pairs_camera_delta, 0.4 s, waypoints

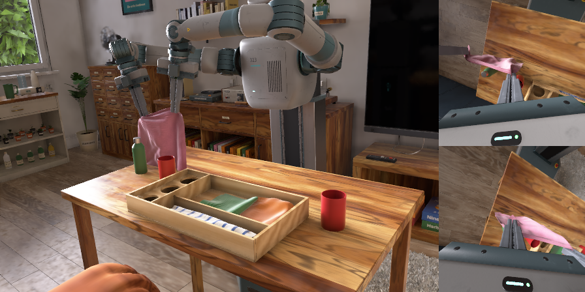R -289 -120 1413, 30 94 17, 86 -18 -48, 2. L -153 -129 1266, -11 91 40, 96 20 -19, 2. Base. Camera 460, -6 -96 -28

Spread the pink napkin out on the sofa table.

R: position x=+31 y=+31 z=+27 rotation rx=+0.5 ry=-0.3 rz=+0.2 grip=-2 | L: position x=+43 y=+27 z=+32 rotation rx=-0.1 ry=+7.8 rz=+3.0 grip=-2 | base forward=+0 left=+0 turn_left=+0.0
